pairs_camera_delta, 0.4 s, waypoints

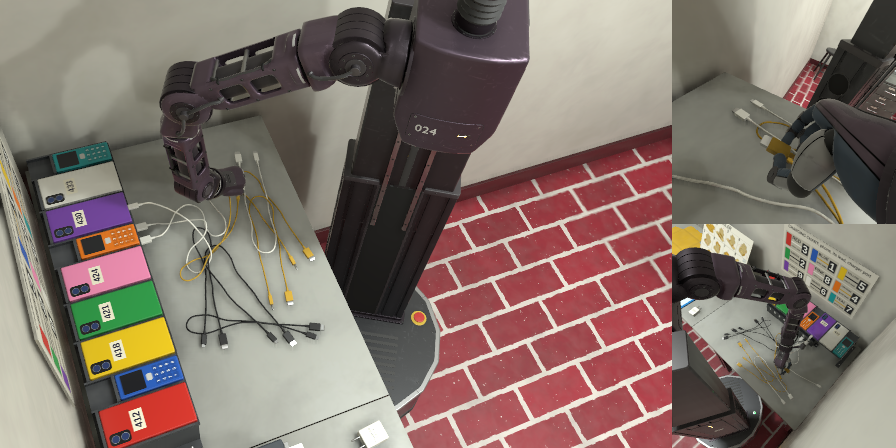R -253 -95 1669, -30 15 94, 90 -29 33, 5, tips 15 26 90, 15 51 91, 5 37 53, -9 35 48, -18 34 44. Base. Camera 1450, 12 -52 -84

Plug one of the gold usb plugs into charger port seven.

position x=+0 y=-2 z=-3 rotation rx=+0.2 ry=+0.2 rz=+0.0 grip=-5 thumb thumb_x=+1 thumb_y=+4 thumb_z=-1 index index_x=+1 index_y=-4 index_z=-2 middle middle_x=+0 middle_y=+1 middle_z=-1 ring ring_x=+0 ring_y=+1 ring_z=-1 little little_x=+0 little_y=+1 little_z=-1 | base forward=+0 left=+0 turn_left=+0.0
